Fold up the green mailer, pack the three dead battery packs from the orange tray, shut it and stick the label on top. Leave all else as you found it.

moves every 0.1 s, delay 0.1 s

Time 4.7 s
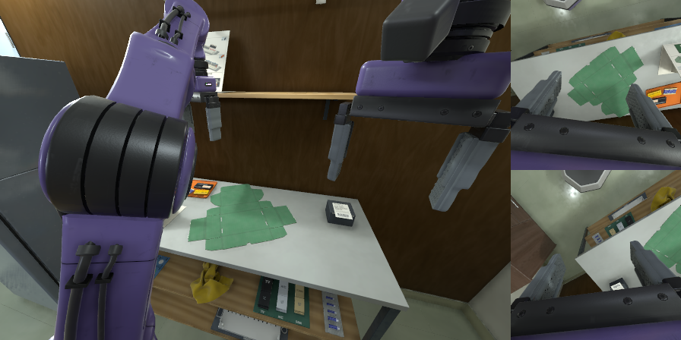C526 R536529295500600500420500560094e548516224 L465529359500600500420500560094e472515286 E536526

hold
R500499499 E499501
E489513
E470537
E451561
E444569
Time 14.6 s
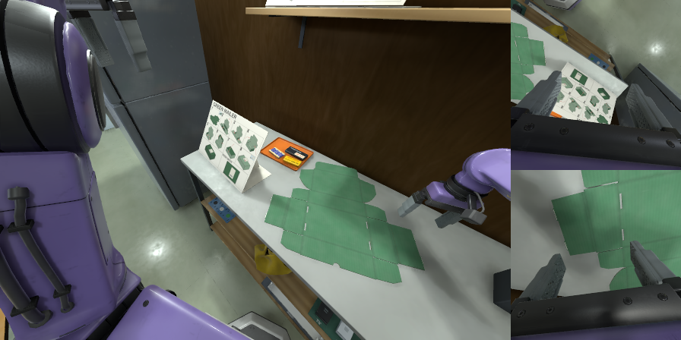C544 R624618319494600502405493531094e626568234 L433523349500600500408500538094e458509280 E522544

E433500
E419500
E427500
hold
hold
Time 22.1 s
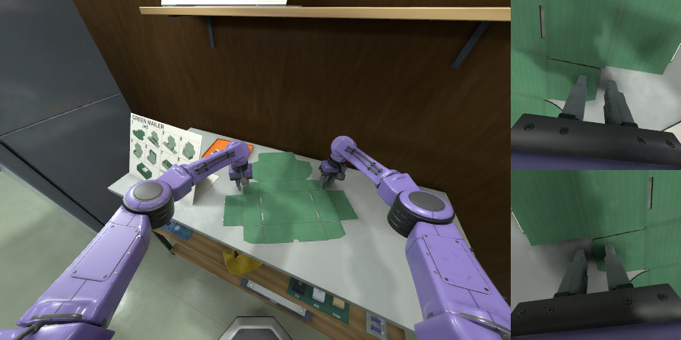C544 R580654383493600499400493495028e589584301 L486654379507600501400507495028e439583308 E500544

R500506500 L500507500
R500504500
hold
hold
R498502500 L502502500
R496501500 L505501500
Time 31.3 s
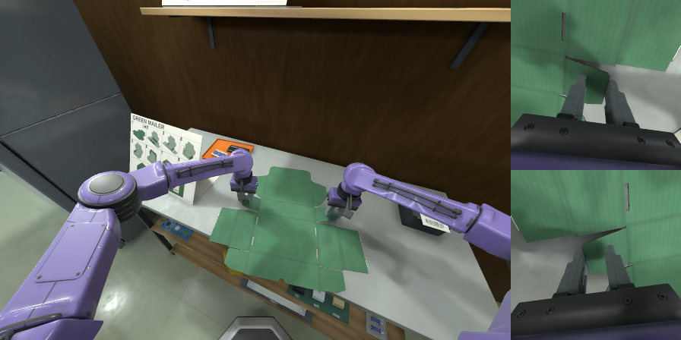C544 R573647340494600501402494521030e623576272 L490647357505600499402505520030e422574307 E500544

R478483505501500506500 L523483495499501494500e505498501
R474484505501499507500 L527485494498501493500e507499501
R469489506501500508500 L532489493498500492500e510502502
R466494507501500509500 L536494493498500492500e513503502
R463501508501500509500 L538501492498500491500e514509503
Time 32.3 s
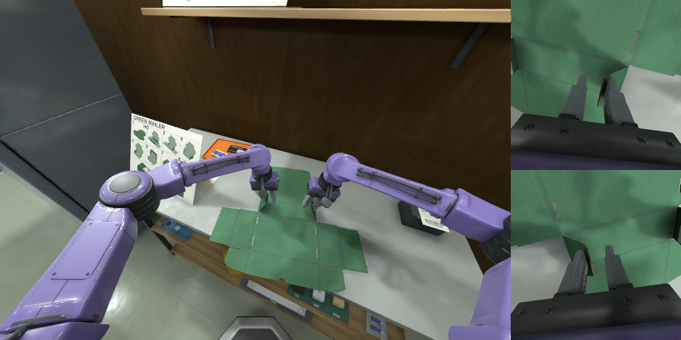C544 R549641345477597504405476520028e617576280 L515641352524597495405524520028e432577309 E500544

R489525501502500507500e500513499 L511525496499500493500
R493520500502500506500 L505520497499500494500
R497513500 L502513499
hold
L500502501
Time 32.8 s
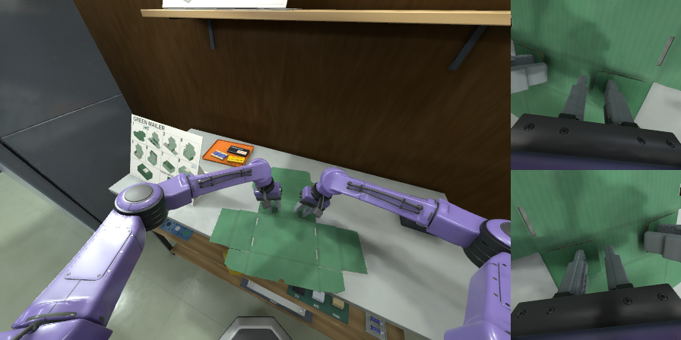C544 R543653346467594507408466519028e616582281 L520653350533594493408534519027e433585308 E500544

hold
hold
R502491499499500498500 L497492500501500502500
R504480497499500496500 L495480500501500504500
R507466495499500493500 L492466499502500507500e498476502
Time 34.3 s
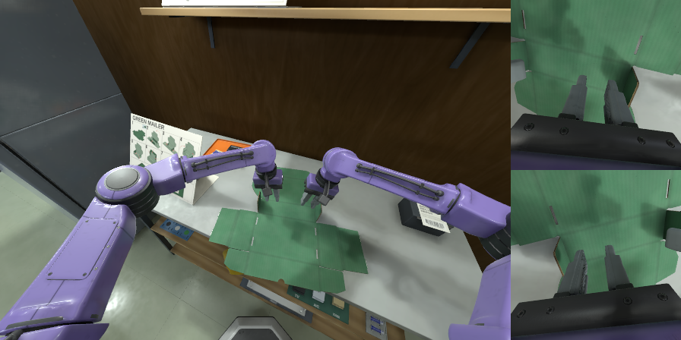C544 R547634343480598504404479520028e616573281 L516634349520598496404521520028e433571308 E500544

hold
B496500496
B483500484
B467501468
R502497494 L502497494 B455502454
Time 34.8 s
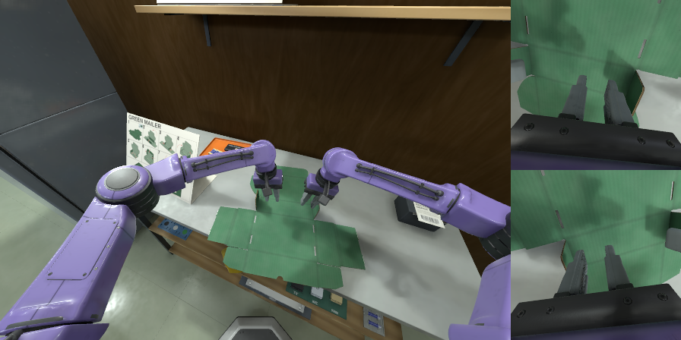C544 R547634342480598503404480520028e616572281 L516635348521598495404521520028e432571307 E500544

R503496492 B450502449
L502497495 B452502454
B463501464
B480501480
hold
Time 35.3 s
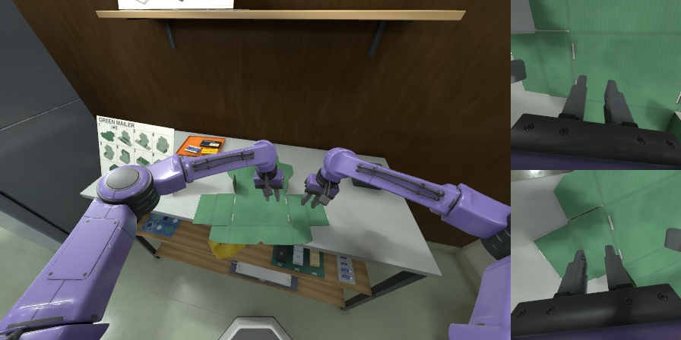C543 R547633344479598505404479520028e615573285 L516633350520598497404520520028e432572311 E500544

R498503505 L497503506
hold
hold
hold
hold
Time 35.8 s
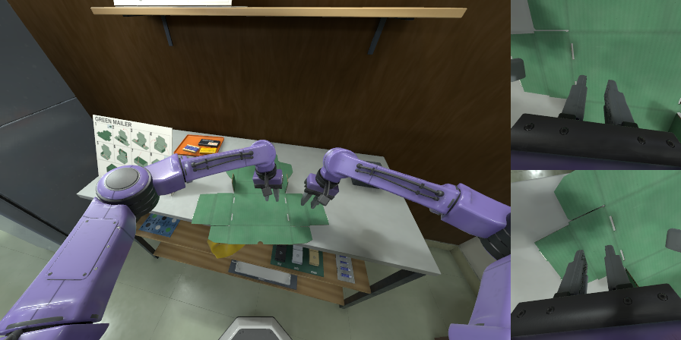C544 R547634343480598504404479520028e616573281 L515634350521598496404521520028e433571308 E500544

hold
L500501501
hold
hold
R503501500 L490501500500499501500
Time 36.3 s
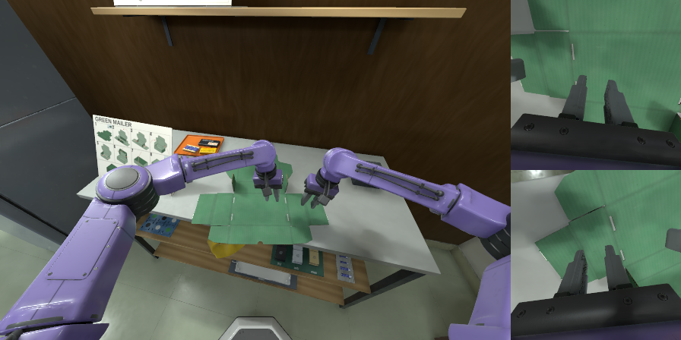C544 R547634343480598504404479520028e616573280 L515634349521598496404521520028e433571308 E500544

R506504503500499499500 L478504501
R510507505500498498500 L463507503500497502500
R512508505500497498500 L453509503500497502500e463501494
R515509506500496497500 L446510503500496503500e458503491
R518511507500496497500 L443511502500496503500e459504490
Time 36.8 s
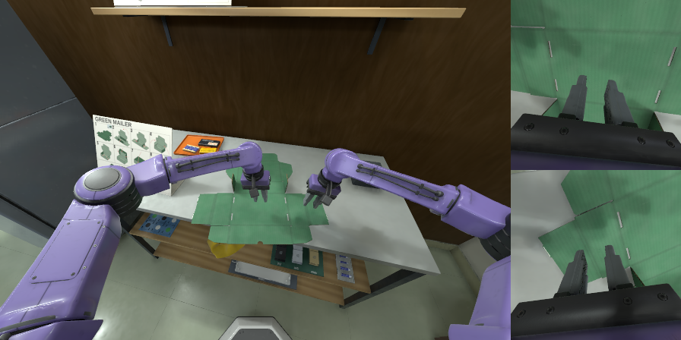C544 R551636344481598504403481517028e616573280 L502636350518598497403519517028e424570307 E500544

R521513508499495496500 L442511503500496503500e459503487
R523515509499495496500 L441512503500496503500e460504485
R524514509500495496500 L440512504500496503500e463503484
R524514509500495496500 L440512503499496504500e466503483
R524515509500495496500 L440511503500496504500e468503482
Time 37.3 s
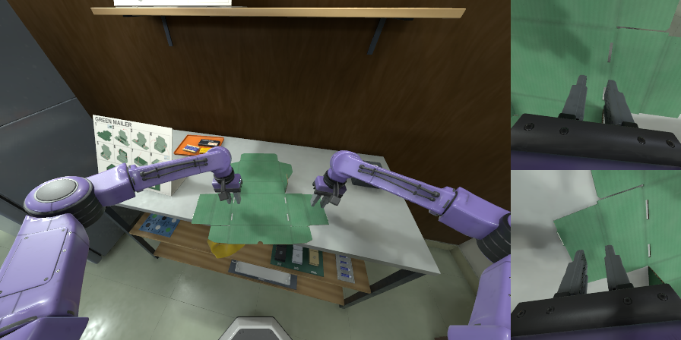C544 R560642348487599502401487510028e617575280 L475642352514599499402514511028e405572301 E500544

R524515510500495496500 L441511503500496504500e470502481
R522515509500495496500 L441511503500496503500e471504480
R519514507500496497500 L441511503500496503500e474505481
R513514505500497498500 L443511503500496503500e476504480
R508514503500498498500 L448513502500496503500e481505484
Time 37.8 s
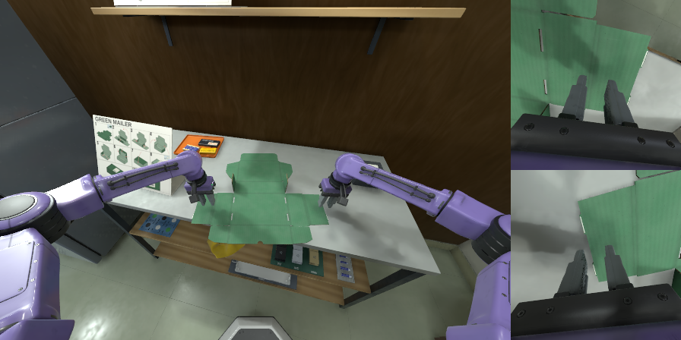C544 R571650352492600500400492502028e616578281 L446647354509600500401509504028e389575291 E500544

R503515500500499499500 L463518500
R500512500 L480521499500499502500
R497511499 L496519499
R494508500 L504513500
R493505500 L508506500
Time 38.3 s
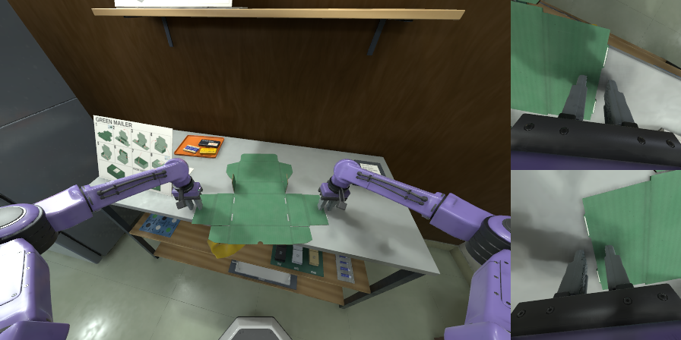C544 R571655352493600500400493501028e616580281 L437655354507600500400507502028e386577288 E500544

R493502500 L507502500
R493500499 L507500499
R494500500 L507500500
R496500500
L503501500
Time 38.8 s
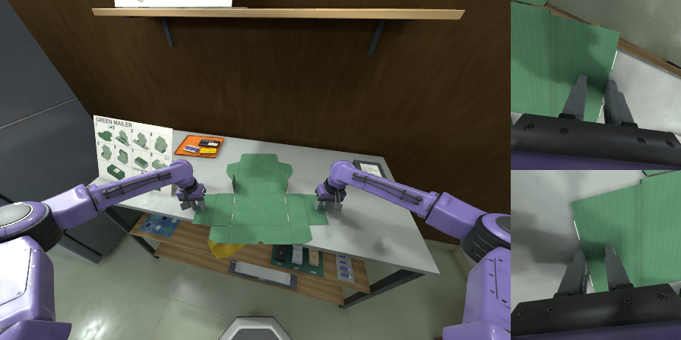C544 R568656352493600500400493501028e614580283 L440656354507600500400507502028e387578289 E500544

hold
hold
R498498500 L502498501
R497495501e500502500 L503495501
R496491501 L504492501
R495489500 L505489500
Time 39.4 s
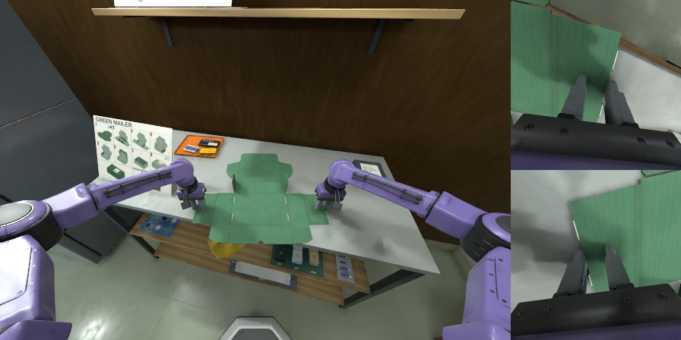C544 R568655352494600500400494501029e614580283 L440655354506600500400506502029e388577290 E500544

R494486500 L506487500
R492485500 L508485500
R490483500 L510483500
R487483500 L513483500
R485483500 L515482500
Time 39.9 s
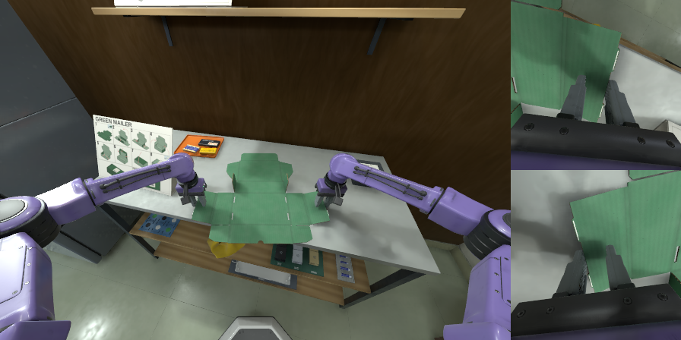C544 R566648353494600500400494502030e614577283 L441648354505600500400505502030e388574290 E500544

R482483500 L518483500e505495504
R478484500 L522484499e507497506
R475486500 L525486500
R475487501e491497509 L525487500
R473488501e489497510 L527488500
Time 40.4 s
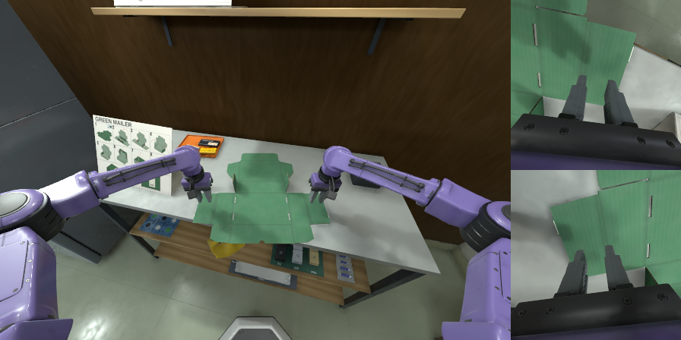C544 R558641352493600500400493502028e612574285 L450641354506600500400506502028e391572292 E500544

R472492500e487499512 L528492499
R474496500 L526496500
R482499500 L518498500
hold
hold
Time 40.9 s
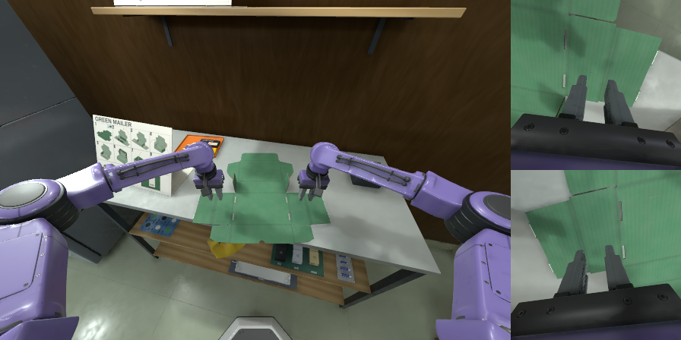C544 R547638353493600500400493501028e607573290 L460638354507600500400507502028e397569296 E500544

hold
hold
R510504501 L490504500
R522508501 L479509501
R537514501 L465514501
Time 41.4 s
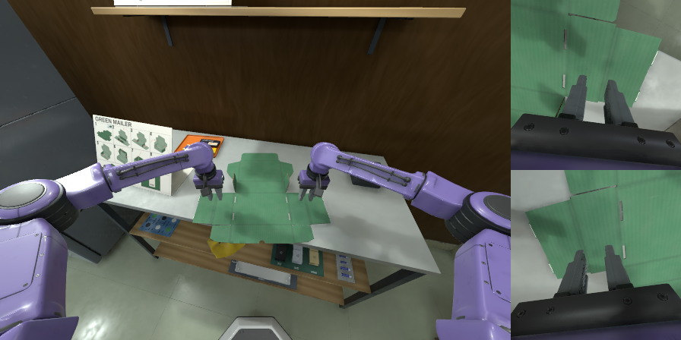C544 R550639353493600500400493501028e608573289 L457639354507600500400507502028e395570295 E500544

R546517501e519510483 L456518501e478510484
R552520501e519511480 L451521501e477515483
R550522501e516511482 L454524501500499500500
R535526500e511511488 L469527500e488511491
R518528499e504512495 L485527499e496510497
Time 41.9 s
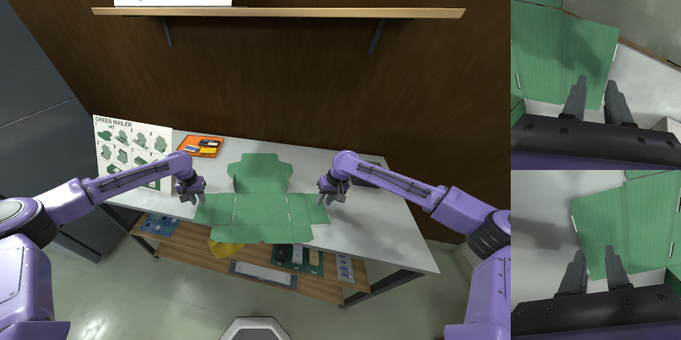C544 R570647353493600500400493501028e615576283 L440648355507600500400507501028e387574290 E500544

R503523499 L499522499
R495516499 L505515499
R492507500 L508507500
R491502500 L508502500
R492501500 L508501500
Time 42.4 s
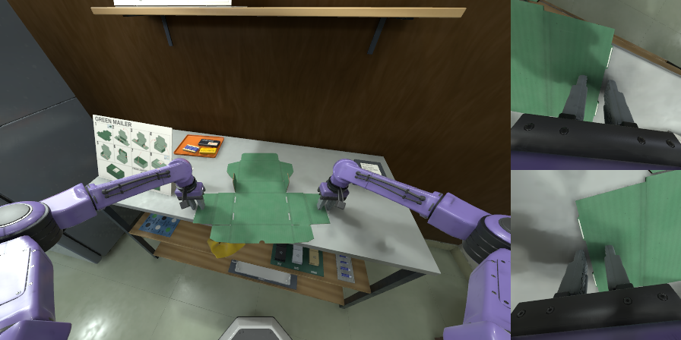C544 R570655353493600500400493501028e615580283 L440655355507600500400507501027e388577290 E500544

R493501500 L508501500
R495501500
hold
hold
R496499500 L504500500
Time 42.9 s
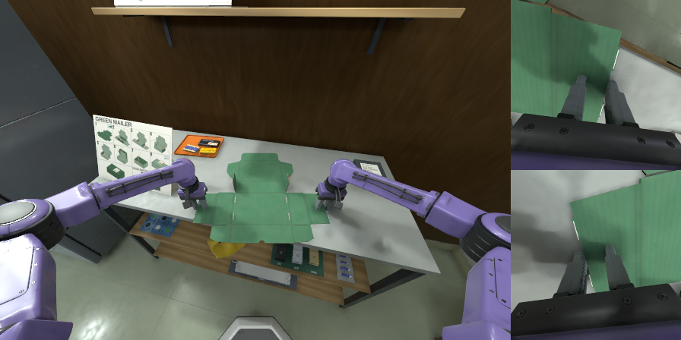C544 R569655353494600500400494502029e614580283 L441655355506600500400506501029e388577291 E500544

R496498500 L504498500
R496497500 L504497500
R496496500 L504496500
R495494500 L505495499
R495493500 L505493499
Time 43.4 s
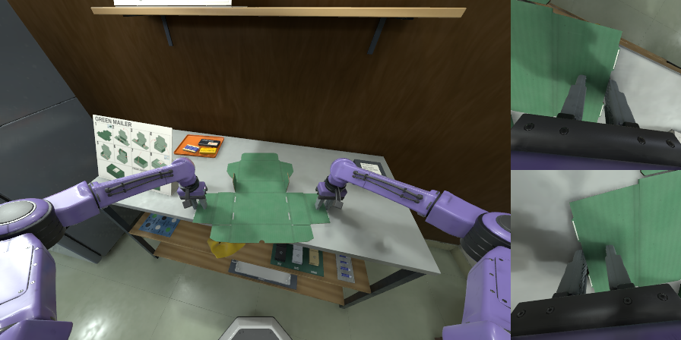C544 R569654353494600500400494501030e614579283 L441654355506600500400506501030e388577290 E500544

R494493500 L506492499
R494492499 L506491500
R493491499 L507491500
R493491499 L507491500
R493494500
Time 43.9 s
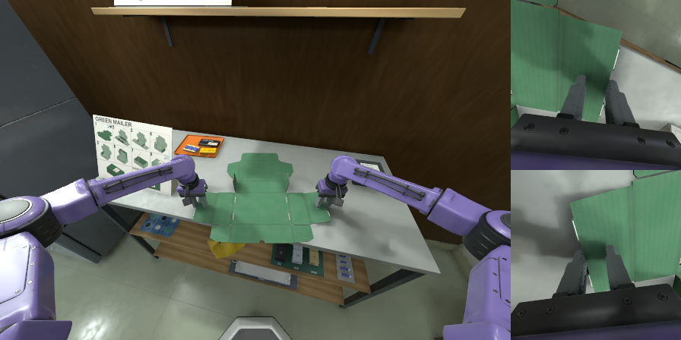C544 R568651353494600500400494501030e614578283 L442651355505600500400505501030e389575291 E500544

L506497499
hold
hold
hold
R493496500 L507496500
R491491500 L509491500
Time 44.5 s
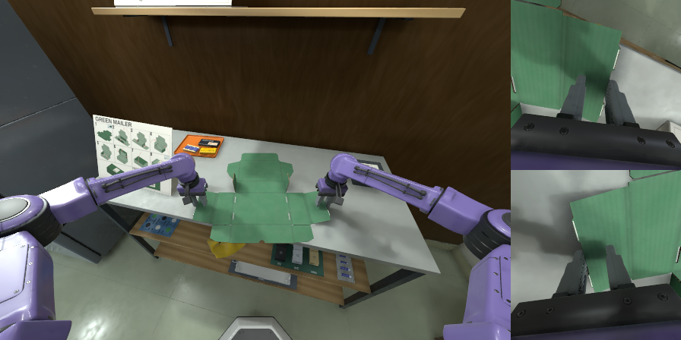C544 R568649353495600500400495501030e614577283 L442649355505600500400505501030e389574291 E500544

R488487500 L512487500e502499502
R486487500e499498501 L514487500
R483487500 L516487500
R481488500 L519487500
R477488500 L523488499
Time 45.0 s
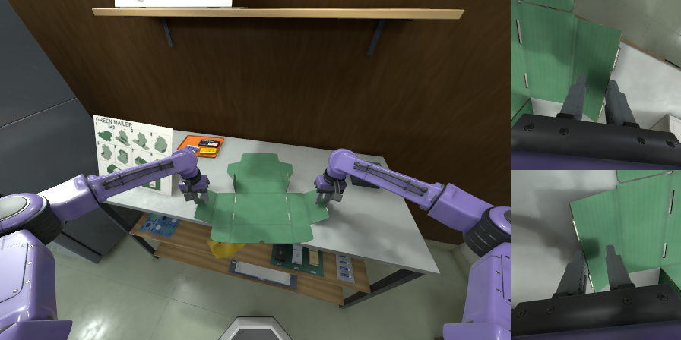C544 R565644354495600500400495502030e613576285 L445644355505600500400505501030e390573292 E500544

R475490500 L525490499
R473493500 L527493499
R472496500 L527496500
R473499500e489500510 L527499500
R476502500e490502509 L525502500
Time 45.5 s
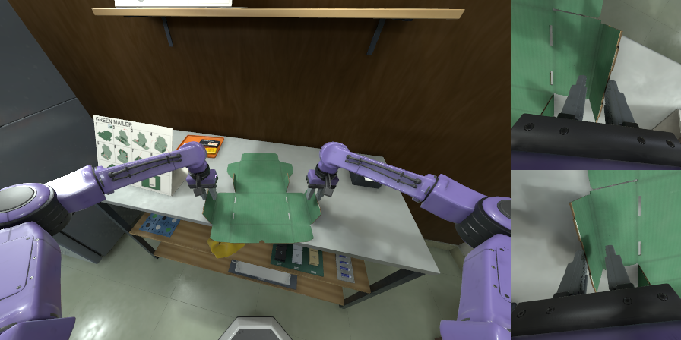C544 R555638354494600500400494502029e610573288 L455638355506600501400506501028e394569295 E500544

R484503500e494502505 L517503500
R491503500e497502503
hold
hold
hold
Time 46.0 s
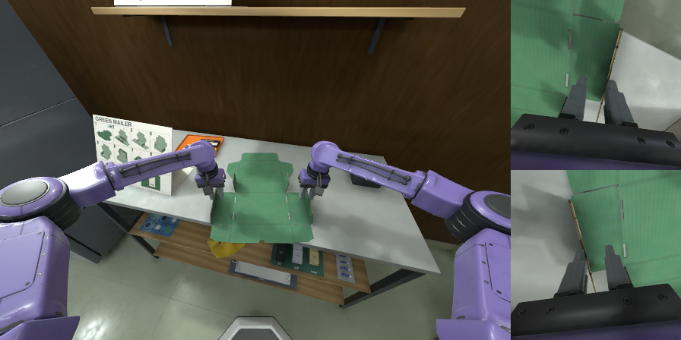C544 R548638353493600500400493501028e607573291 L461638355506600500400506501028e398569297 E500544

R504494502 L498495501
R505486502 L498487502500500500506
R495483495502500500500 L510484504500502500500
R482486484504500499500 L525488506500504500518e519498511
R473496468508500498500e507496493 L540500511500508501500e534505519
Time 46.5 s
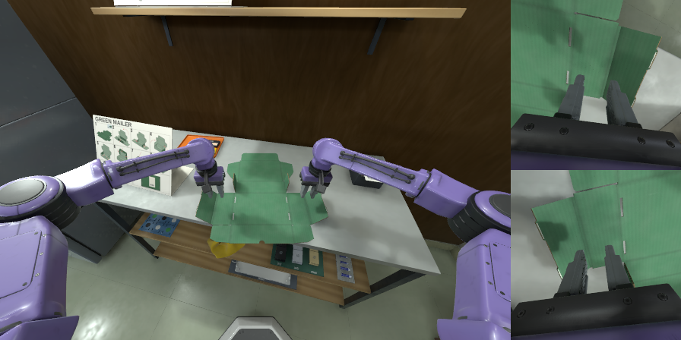C544 R548633352493600502400493501028e608570289 L463634355507600500400507502048e401567298 E500544

R470503457511500498500e511498490 L548511517501511501517e544511522
R469509449513500498500e511499490 L552519520501514501500e552515522
R470509446513500498503e506498494 L551523519502516502508e554516518
R469510445513500497500e499498501 L542525513502518503500e548519513
R468511447512500497517e490497509 L531527507502520503503
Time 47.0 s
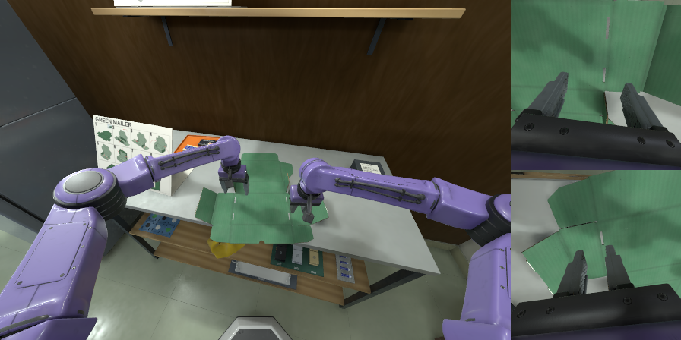C544 R535635335497598518400497501031e611569286 L482639362505600499402505519077e418572306 E500544

R464515450512500498500e480498518 L521528503501518503500
R461520455511500499526e468501526 L513529501501514503500
R459527460511500499500e455505533 L507527501501509502500
R460532468510500500506e448513533 L502524500
R466538482507500500500e453521527 L500518501
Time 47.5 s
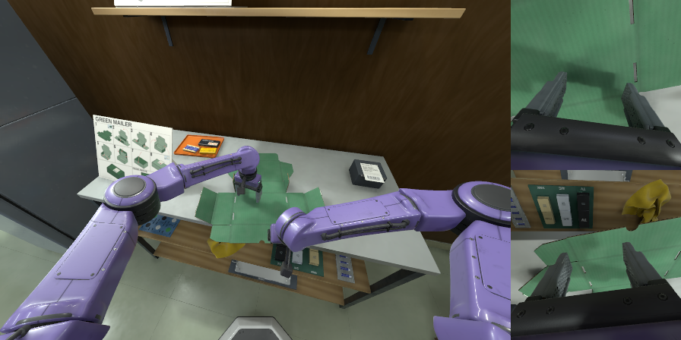C544 R519643313501593536400500501074e600569295 L492651364500600499409500542080e431580308 E500544

R476541496504500501500e466526517 L499514500
R487536508e481524508 Le501503500
R495528513e493519502 L500506500
R498516516
R500507515
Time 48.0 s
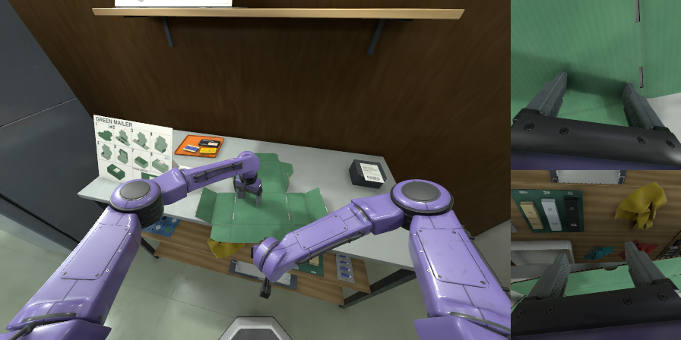C544 R509659311500591542400500501080e585579303 L492656364500600500410500543080e432582309 E500544

R500497512
R501488509
R501480508
R503476511e508487497 Le500502500
R504474515e511487495
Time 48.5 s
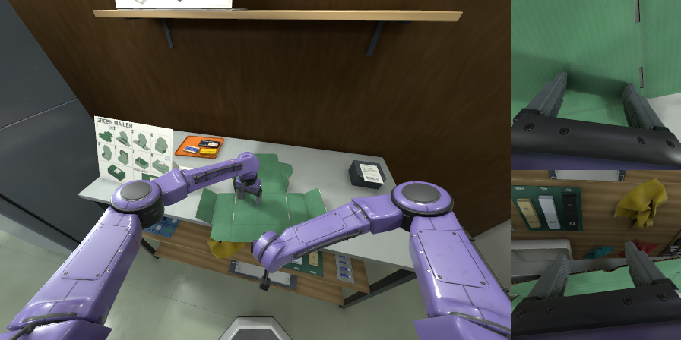C544 R509658315500591542400500500080e586578303 L492656364500600500410500543080e432583309 E500544

R506474519 L500506499
R507475523502501500500
R507478526
R505483529505502500500
R503488530508502500500e502498499
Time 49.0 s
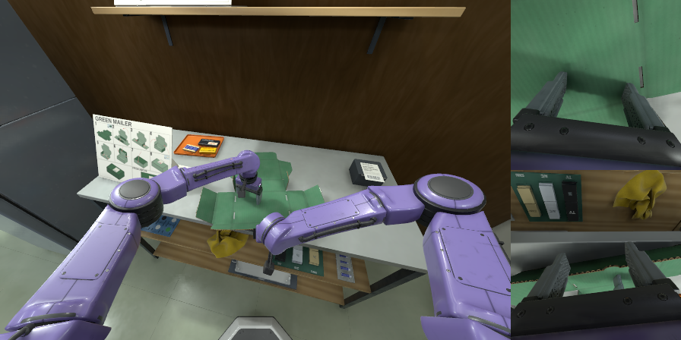C544 R511646322500590543400500500080e591570301 L492654365500600500410500543080e432581309 E500544

R502494531511501500500e502503500
R502499531512501500500
R501503532512501500500
R501505532512501500500
R500508530511501500500
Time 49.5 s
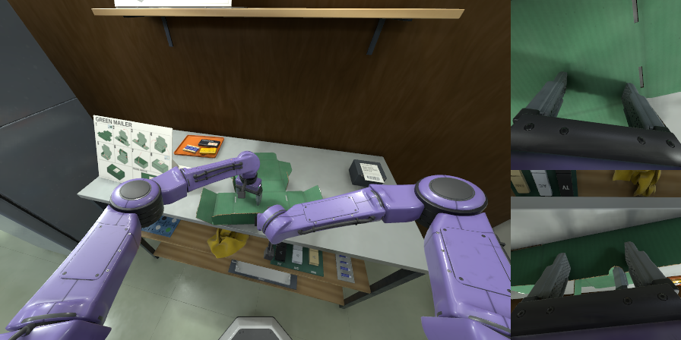C544 R512644334500584555400500500080e591572301 L492655365500600501410500543080e432582309 E500544

R501510526509501500500e498511502
R501508518
R501504510
hold
hold
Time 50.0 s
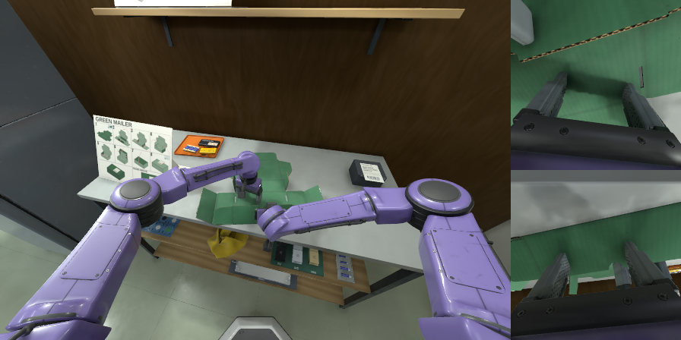C544 R512647343500577564400500500080e590575301 L492655364500600500410500543080e432582309 E500544

R501492496500500500500
R502483488499499500484
R506473478496499500500
R511469472492499500461
R519470469487500499500e524480484
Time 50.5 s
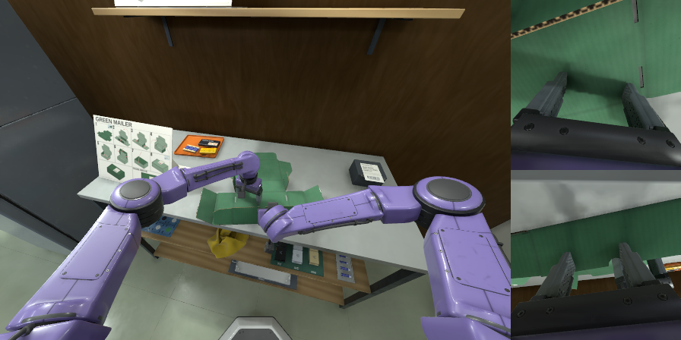C544 R513640338499578562400499499049e594569299 L493655364500600500410500543080e432582309 E500544

R525477469481500499487e531484479
R532487474478500499500e535491475
R538496480477500500490e535497472
R542501484477500500500e535502470
R543503485477500499492e532504471
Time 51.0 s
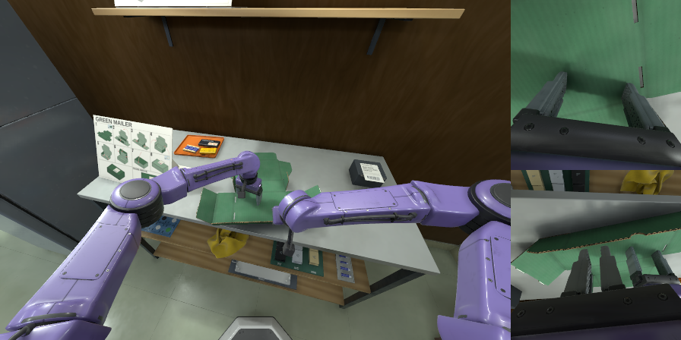C544 R525633327499591541400500499016e606566290 L492655364500600500410500543080e432582309 E500544

R543503486477500499500e525505474
R542505486477500499493
R537513488480500500500
R529524490484500500500
R517534494490500499500
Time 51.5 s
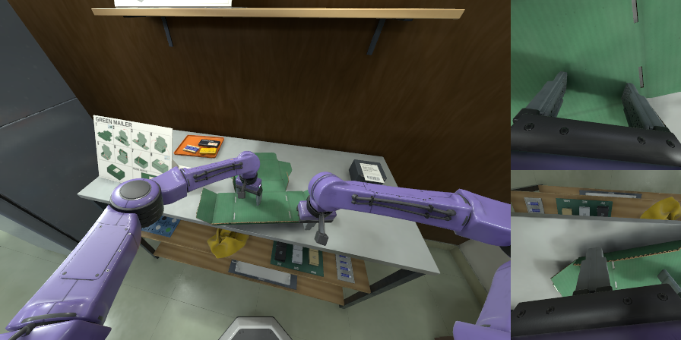C544 R543635321499600509400499499000e618568278 L492655364500600500410500543080e432582309 E500544

R508539498
R501537504e496517507
R500531509
R500519515
R500509519
